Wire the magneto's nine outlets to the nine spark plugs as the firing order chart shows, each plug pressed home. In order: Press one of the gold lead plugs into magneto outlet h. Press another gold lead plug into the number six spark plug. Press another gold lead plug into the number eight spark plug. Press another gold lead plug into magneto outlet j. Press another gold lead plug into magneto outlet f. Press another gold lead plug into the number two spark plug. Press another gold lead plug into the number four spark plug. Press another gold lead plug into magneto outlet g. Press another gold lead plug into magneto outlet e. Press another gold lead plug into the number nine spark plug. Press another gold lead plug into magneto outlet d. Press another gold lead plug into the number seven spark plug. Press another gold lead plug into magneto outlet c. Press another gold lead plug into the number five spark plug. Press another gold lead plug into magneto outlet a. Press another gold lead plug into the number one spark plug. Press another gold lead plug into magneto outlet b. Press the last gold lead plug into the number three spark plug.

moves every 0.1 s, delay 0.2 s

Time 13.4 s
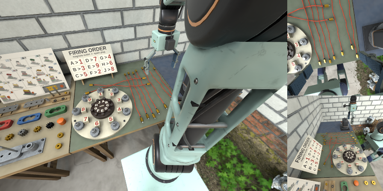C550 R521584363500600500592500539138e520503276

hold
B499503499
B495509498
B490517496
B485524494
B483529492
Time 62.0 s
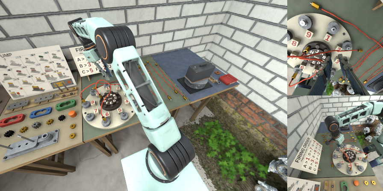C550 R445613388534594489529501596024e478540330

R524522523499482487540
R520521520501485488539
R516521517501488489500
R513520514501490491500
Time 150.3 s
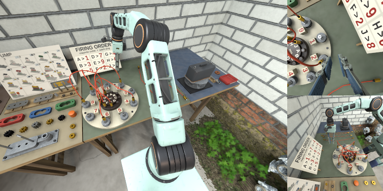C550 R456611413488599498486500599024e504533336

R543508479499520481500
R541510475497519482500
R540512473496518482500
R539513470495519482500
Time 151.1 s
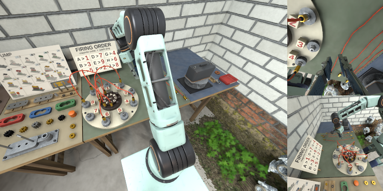C550 R493620394537591482543500590024e499529330

R538517471490519487500e505516517
R536517473490518488500
R532517476490516490500
R527517479490514492500
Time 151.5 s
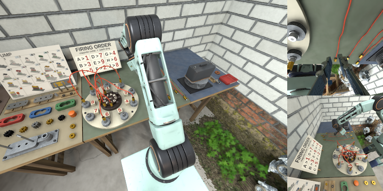C550 R509627381547578458567500574024e500535336

R523517482492511493500
R519517485494509495500
R514515488496506497500
R510513491497504498500
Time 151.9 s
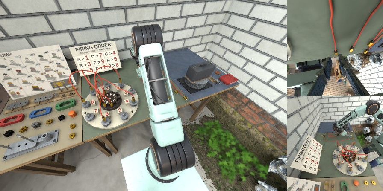C550 R521635372545565439580500560024e502542343

R505509494
hold
R500500500500500500500
hold
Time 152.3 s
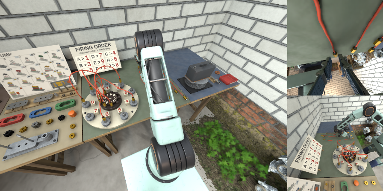C550 R525640368544562434583500555024e504544344

hold
R504505496500501500500
R507510492500502500500
R508510490
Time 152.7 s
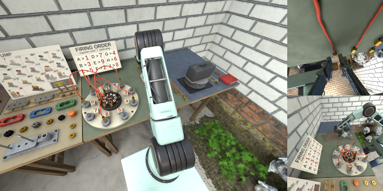C550 R525640368543562434583500555024e504544345

R507508490
R505507493
R502506497
R501504499
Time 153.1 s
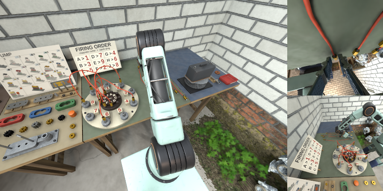C550 R528644364542561433584500554024e505544345

hold
hold
R500502499501500500476
hold
hold
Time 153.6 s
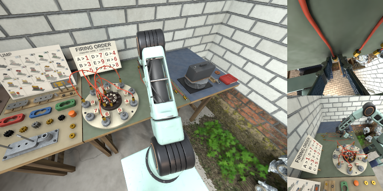C550 R528645364542561433584500554024e505544345

hold
hold
hold
hold
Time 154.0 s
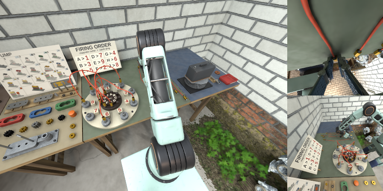C550 R528645363542562434584500554016e505544344

hold
R500491500501499500500
R498478498501497501500
R494467493503493502500
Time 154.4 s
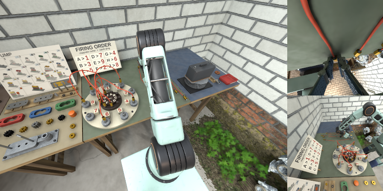C550 R528644363542562434584500554016e505543344

R491462490505490503500
R486459490506485506500
R479460491507482508500
R470466496508480509500
